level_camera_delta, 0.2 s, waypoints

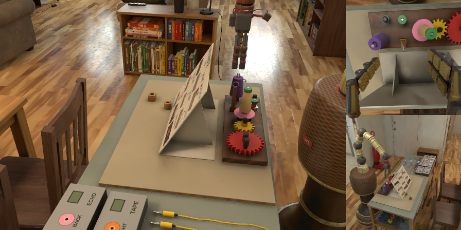R 246 489 1163, 0 100 0, -15 0 -99, 99. Base. Camera 751, 0 53 85, 100 0 0

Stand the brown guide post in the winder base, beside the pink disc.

R500500500500500500503 B500500500
